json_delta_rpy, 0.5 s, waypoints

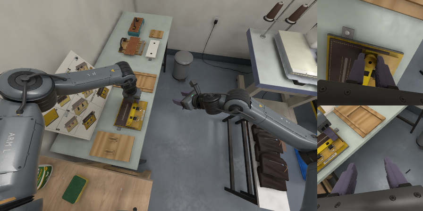R 528 -98 981, 49 51 -71, 72 -70 0, 58. L 555 166 864, 0 0 -100, -7 -100 0, 25. Base. Camera 220 2 1552, 41 2 -91, 4 -100 0

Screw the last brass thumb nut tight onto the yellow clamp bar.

{"right": {"position": {"x": 0.2, "y": -0.2, "z": 0.3}}, "left": {"position": {"x": 0.9, "y": -0.6, "z": -0.4}, "rotation": {"roll": 0.6, "pitch": 0.1, "yaw": -61.0}, "grip": 0.00}, "base": {"forward": 0.1, "left": -0.1, "turn_left": 0.0}}
